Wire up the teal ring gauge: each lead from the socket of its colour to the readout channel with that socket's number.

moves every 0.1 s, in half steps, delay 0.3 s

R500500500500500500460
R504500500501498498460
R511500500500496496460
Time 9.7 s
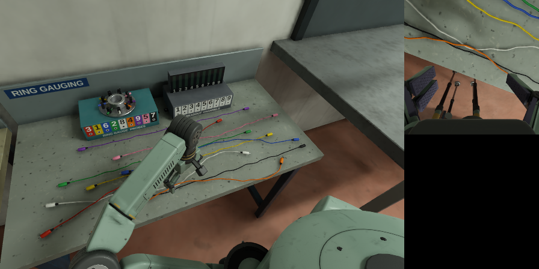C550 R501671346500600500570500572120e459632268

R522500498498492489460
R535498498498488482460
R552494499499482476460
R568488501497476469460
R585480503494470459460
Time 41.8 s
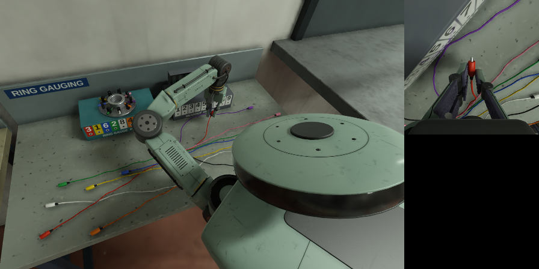C550 R526679435500600500597500477013e468636368

R439518504500438500500e481494467
R450528514500458500500
R468530522500480500500
R485522519
R497510510
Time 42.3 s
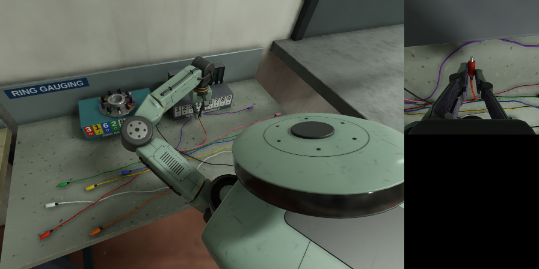C550 R511682434500600500593500536013e462634359

R499502502
hold
hold
R500500504
R500500509500498500500
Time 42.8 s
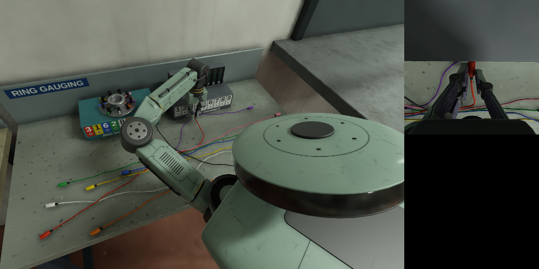C550 R509685436500600500593500538013e462636360

R496500512
R495500513
R493500517
R492500519
R492500520
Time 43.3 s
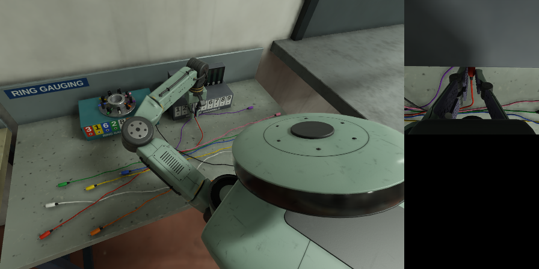C550 R509685439500600500592500539013e463636362

R493500517
R496500507
R501500498
hold
R501500498
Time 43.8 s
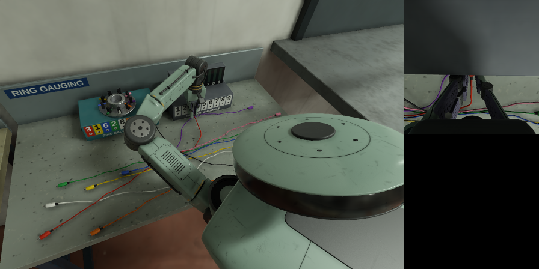C550 R508685440500600499592500539013e464637363

R501500498
hold
R501500498500500500510
hold
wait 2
R500496500
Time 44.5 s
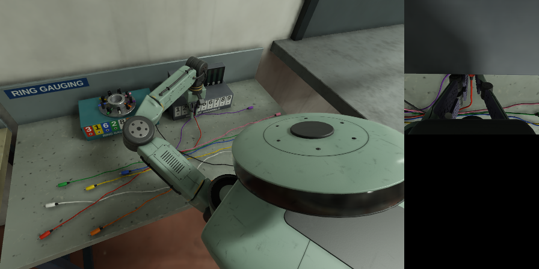C550 R508685440500600500592500539015e463637362

R503480495e505484496
R511460488500504500500
R538454479500522500500
R566462474500542500500
R585482475500558500500e521494525
